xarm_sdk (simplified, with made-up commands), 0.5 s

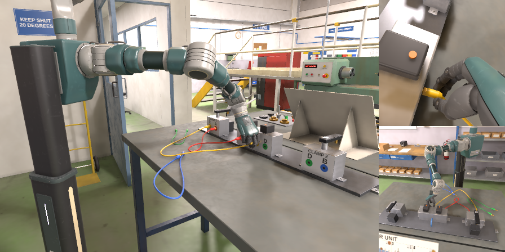R 365 -650 56, 38 3 -92, -70 -64 -31, 5, tips 14 37 124, 24 59 125, 9 55 125, -10 40 62, -21 40 56. Base. Camera -683 -755 415, 90 34 -26, 34 -94 -2
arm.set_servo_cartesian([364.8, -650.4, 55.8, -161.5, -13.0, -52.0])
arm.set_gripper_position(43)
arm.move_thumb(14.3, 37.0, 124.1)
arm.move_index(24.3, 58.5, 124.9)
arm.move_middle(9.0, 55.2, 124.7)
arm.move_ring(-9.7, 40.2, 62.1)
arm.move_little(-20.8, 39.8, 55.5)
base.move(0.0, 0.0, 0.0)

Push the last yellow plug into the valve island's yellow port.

arm.set_servo_cartesian([365.5, -651.8, 57.0, -161.7, -11.7, -51.4])
arm.set_gripper_position(0)
arm.move_thumb(19.2, 68.8, 108.7)
arm.move_index(21.1, 44.6, 119.4)
arm.move_middle(5.0, 40.1, 117.1)
arm.move_ring(-9.7, 40.7, 57.7)
arm.move_little(-21.1, 40.9, 51.7)
base.move(0.0, -0.1, 0.0)
